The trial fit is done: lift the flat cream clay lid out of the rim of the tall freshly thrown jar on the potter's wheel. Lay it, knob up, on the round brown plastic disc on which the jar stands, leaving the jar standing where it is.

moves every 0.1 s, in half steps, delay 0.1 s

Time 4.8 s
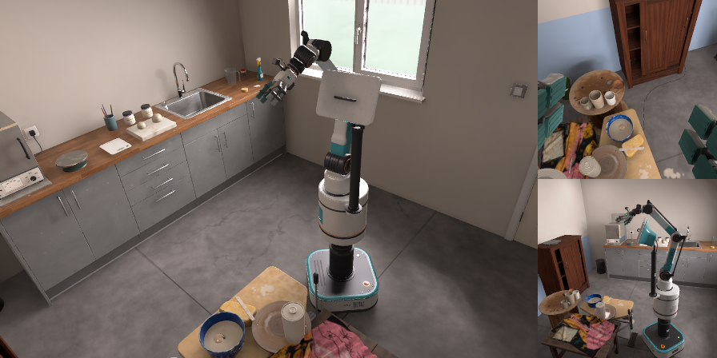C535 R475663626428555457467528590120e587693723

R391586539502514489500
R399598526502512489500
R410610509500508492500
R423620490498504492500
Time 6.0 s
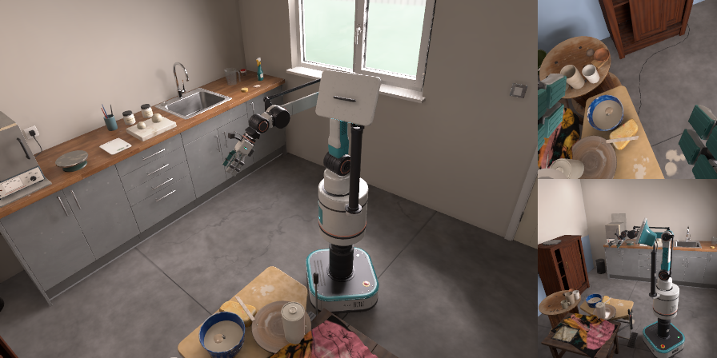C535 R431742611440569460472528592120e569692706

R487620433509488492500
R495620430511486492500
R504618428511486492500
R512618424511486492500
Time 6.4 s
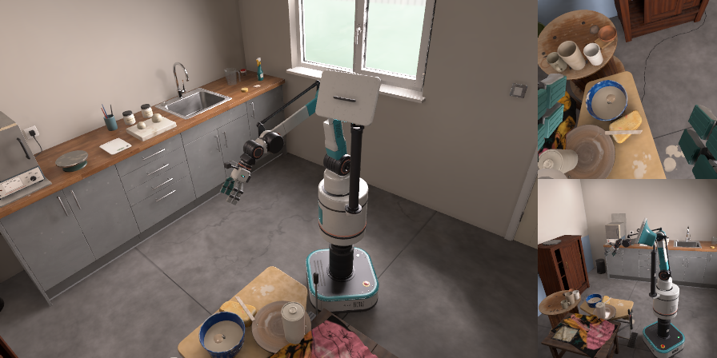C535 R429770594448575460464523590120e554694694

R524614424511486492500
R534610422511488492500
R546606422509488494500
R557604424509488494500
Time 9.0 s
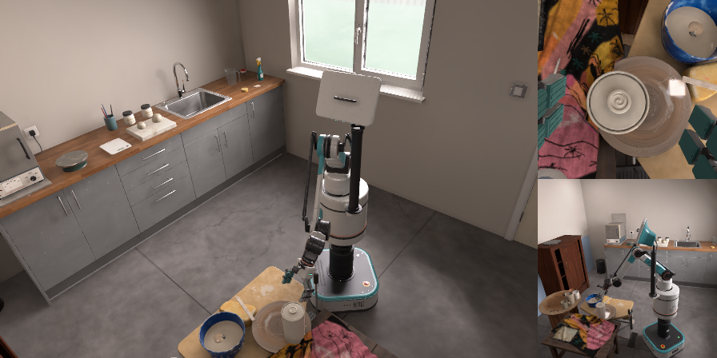C535 R497857537458586472445500583120e549725635

hold
hold
R495518495500500502460
R489542488500500502460
R484562483500500500460
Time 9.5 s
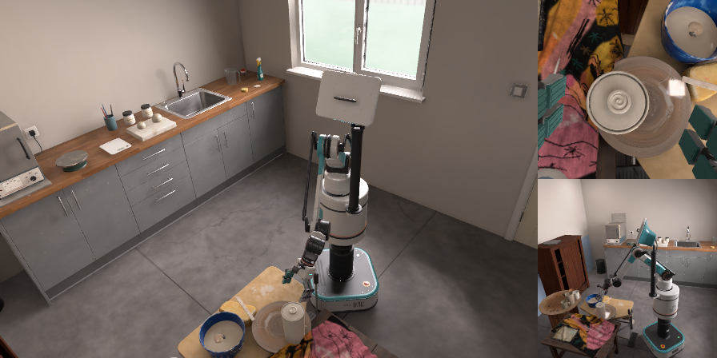C535 R496860536457586472445500583117e548729632

R482568483500500500460
R486562489500500500473
R493548493
R498530498
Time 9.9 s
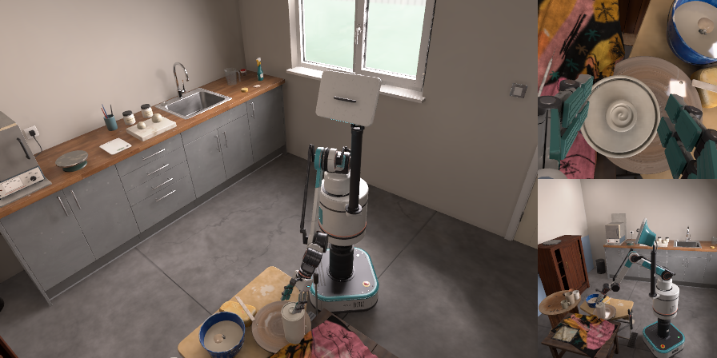C535 R493875533457586472445500583064e544740625

R502516500
R502508502
hold
hold
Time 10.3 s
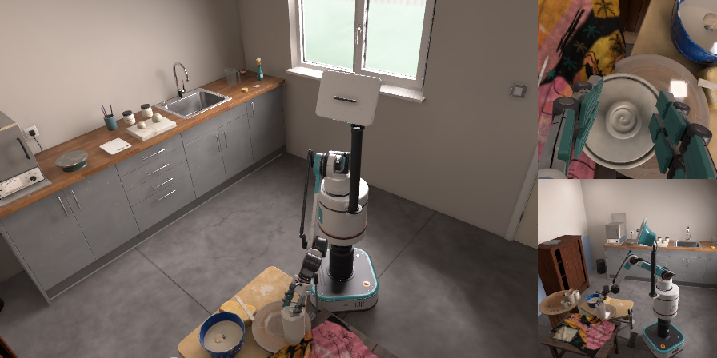C535 R492879533457586472445500583060e544743623

hold
R502496502500500502475
hold
R502496502500500500500
hold
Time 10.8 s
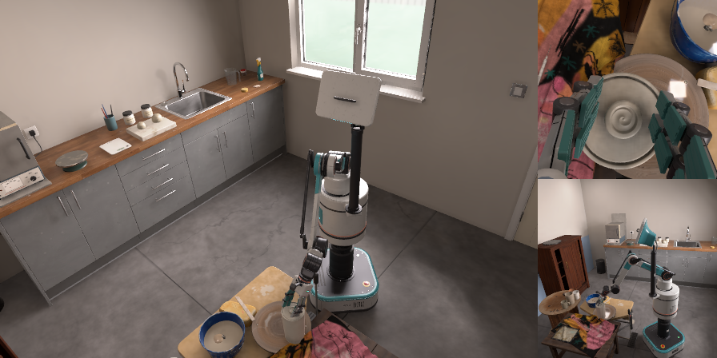C535 R493879533457586472445499583047e544743623

hold
hold
R500490502
R500480502
R502466502
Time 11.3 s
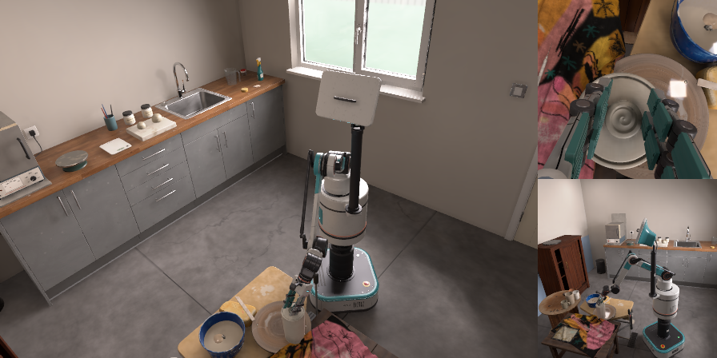C535 R492878533457586472445499583041e544742624

R502450502
R502454502
R502476502
hold
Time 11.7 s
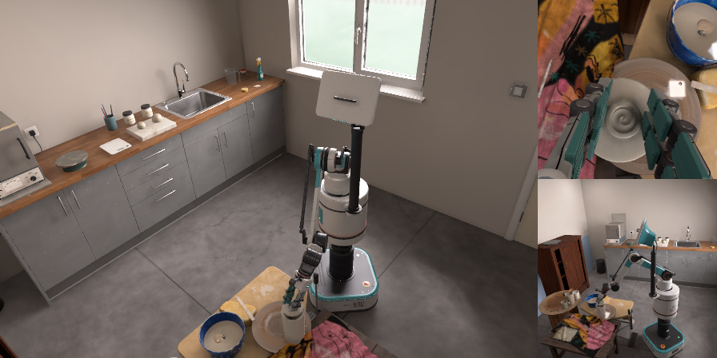C535 R493870533457586472445499583041e545736627

hold
hold
R487484519
R470474536
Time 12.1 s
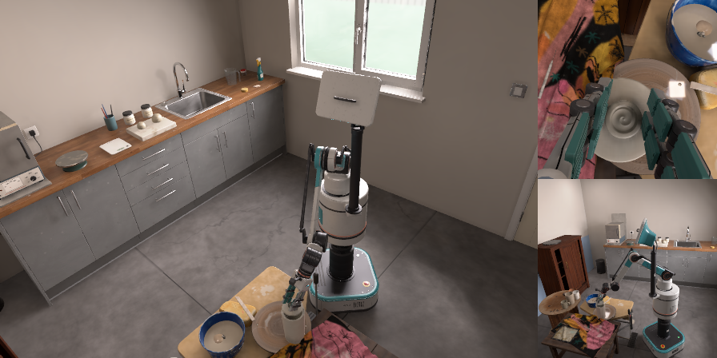C535 R492870533457586472445499583041e545735628

R456472555
R444478568
R439490573
R439506573
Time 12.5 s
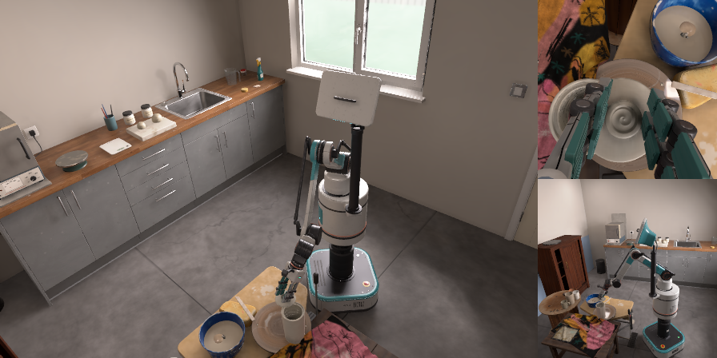C535 R481865545457586472445500583041e539729635

R445532565
R455556553
R472576534
R485588519
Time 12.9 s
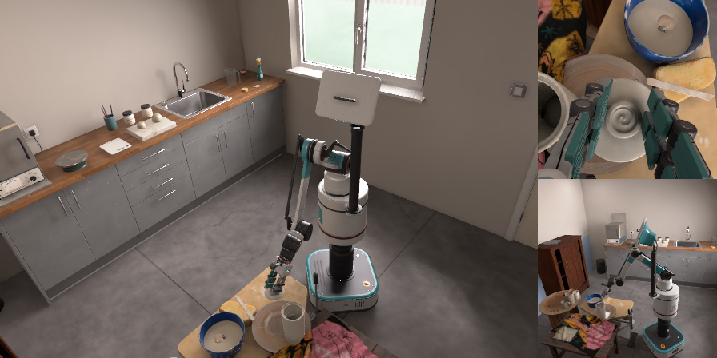C535 R470875558457586472445500583041e530736634

R496594509
R501594504
R502594502
R502594502
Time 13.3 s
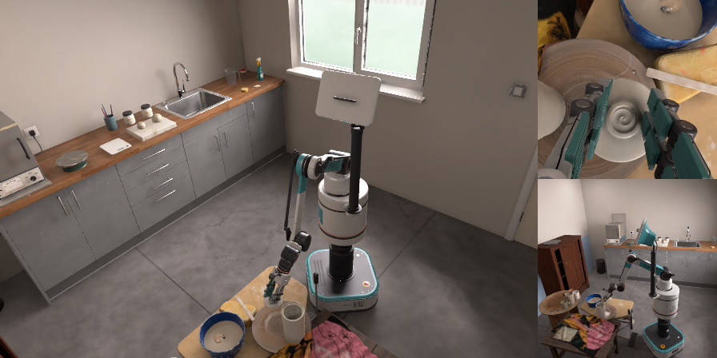C535 R469897559457586472445500583041e524754626

R500590502
R500584502
R502566502
R502544502
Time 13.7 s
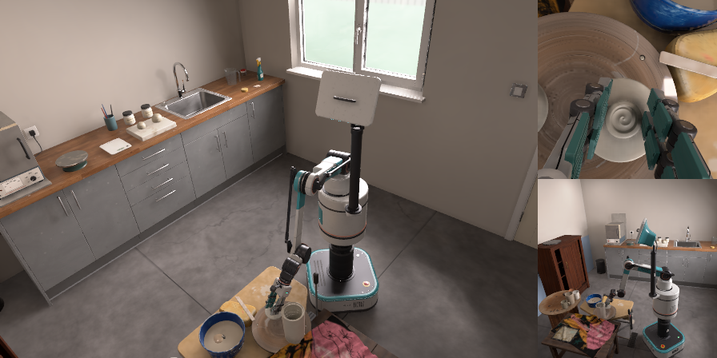C535 R468917559457586472445500583041e521771621

R502526502
R502516502
hold
R500498502
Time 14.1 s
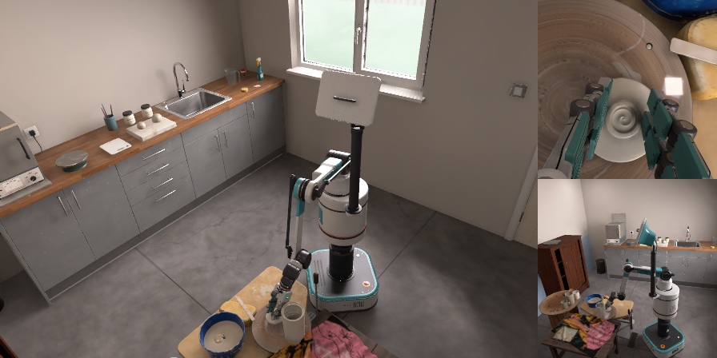C535 R469923560457586472445499583041e521775620

hold
hold
R500498500498500498539
hold
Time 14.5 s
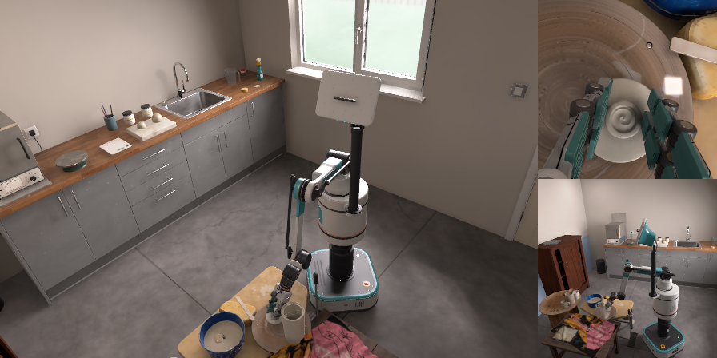C535 R468923560457586472445500583041e521775620

hold
R502498502
hold
hold
